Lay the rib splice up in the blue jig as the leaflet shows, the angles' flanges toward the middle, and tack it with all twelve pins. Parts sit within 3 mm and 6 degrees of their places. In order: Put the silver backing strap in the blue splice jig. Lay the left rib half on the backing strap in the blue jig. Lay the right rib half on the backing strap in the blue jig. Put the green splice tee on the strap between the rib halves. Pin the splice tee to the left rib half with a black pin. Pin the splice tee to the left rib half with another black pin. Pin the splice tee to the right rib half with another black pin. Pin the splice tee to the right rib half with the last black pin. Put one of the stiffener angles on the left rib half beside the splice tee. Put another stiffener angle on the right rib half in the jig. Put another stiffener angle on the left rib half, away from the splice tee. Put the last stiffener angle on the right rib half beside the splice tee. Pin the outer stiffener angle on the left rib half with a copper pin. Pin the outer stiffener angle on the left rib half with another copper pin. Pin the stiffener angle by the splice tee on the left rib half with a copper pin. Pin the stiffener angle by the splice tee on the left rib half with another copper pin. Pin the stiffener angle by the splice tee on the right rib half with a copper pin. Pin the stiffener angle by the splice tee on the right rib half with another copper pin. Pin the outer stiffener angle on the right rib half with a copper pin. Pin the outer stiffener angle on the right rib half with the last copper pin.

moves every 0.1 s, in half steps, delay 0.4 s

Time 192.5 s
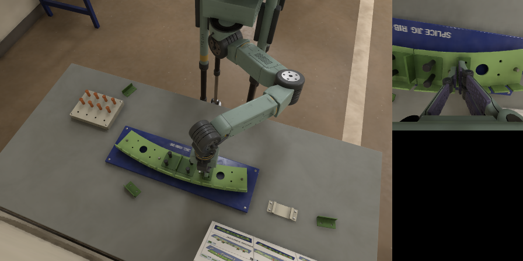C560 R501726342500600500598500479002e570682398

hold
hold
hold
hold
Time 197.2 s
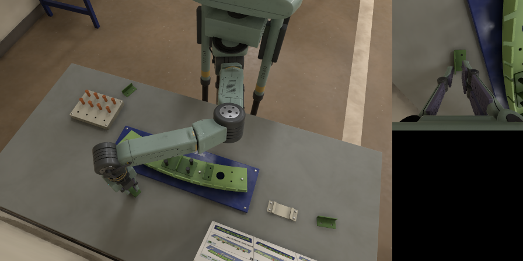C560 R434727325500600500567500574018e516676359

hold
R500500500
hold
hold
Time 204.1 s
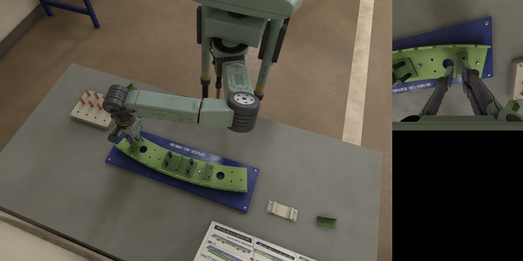C560 R436718371500600500415500553018e525666362

R471500603502506500500e426520504
R469502603502506500500e424510512
R471500603500504500500e427492524
R471500603500504500500
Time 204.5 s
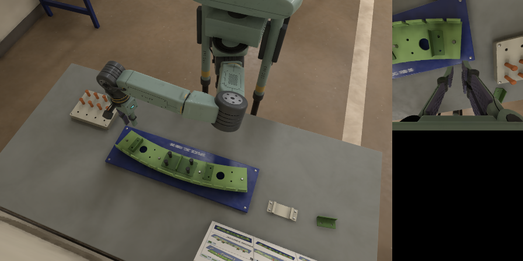C560 R430716392500600499417501556018e513665363

R471502603502506500500e421504529
R471506599e415522529
R473522595502504502500e421522533
R475538587500504502500e433514534
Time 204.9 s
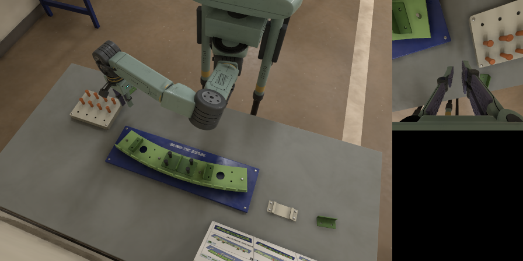C560 R423716414500600499419501559018e496664367

R484548559500504500500
R491550530
R496538510
R500518502
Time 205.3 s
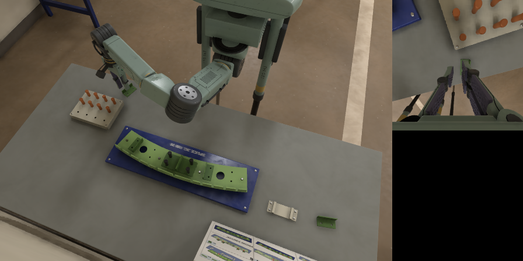C560 R417718433500600500421500562018e483667372

R502506500
R500502498
hold
hold
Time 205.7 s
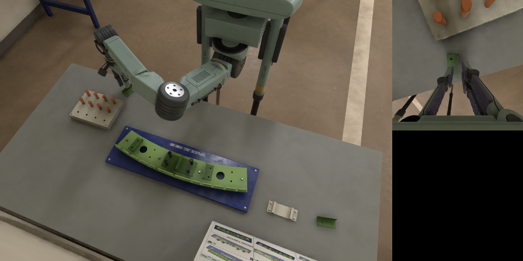C560 R414728442501600499422501563018e475671375

hold
R500514500
R498526498502498502500
R498530498
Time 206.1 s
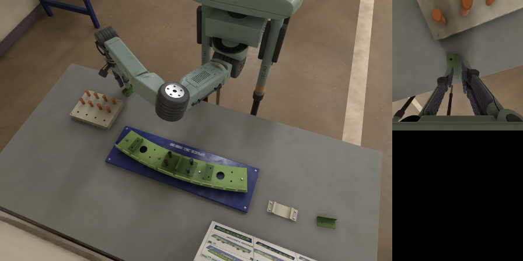C560 R415728441500600500422500563018e476671375

R500524500
R502514502
R500504500
hold
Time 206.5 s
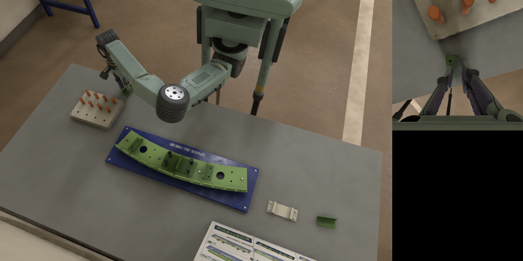C560 R414733441500600501422499562018e476673374

R500500500500500500482
hold
hold
hold
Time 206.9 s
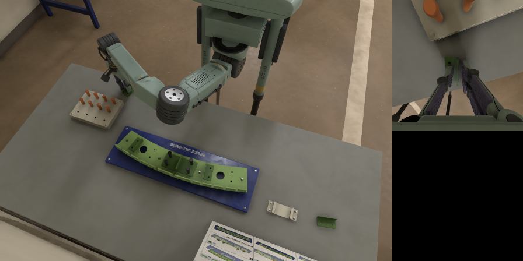C560 R414734441499600501422499562018e476674374

hold
hold
hold
hold
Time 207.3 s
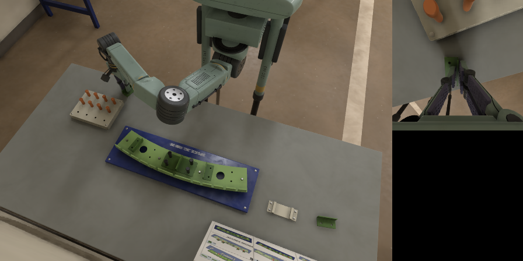C560 R414735441499600501422499562003e476674374

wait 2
R500478500
R504454496
R517432481
R535424465500498500500
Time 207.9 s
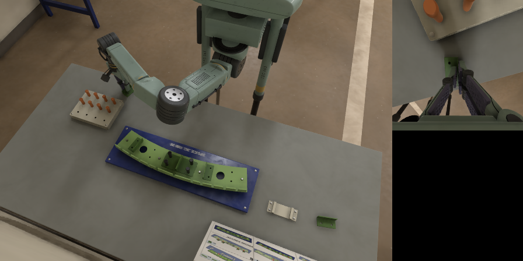C560 R414735441499600501422499562002e476674374

R552438446500494498500e567482468
R566460432500490498500e583494459
R572484426500488498500e593504457
R574494424500488498500e599512459
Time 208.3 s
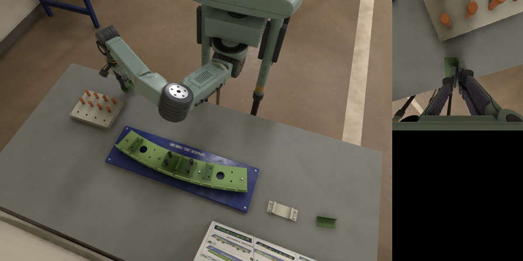C560 R418722438499600501421499562002e482668372

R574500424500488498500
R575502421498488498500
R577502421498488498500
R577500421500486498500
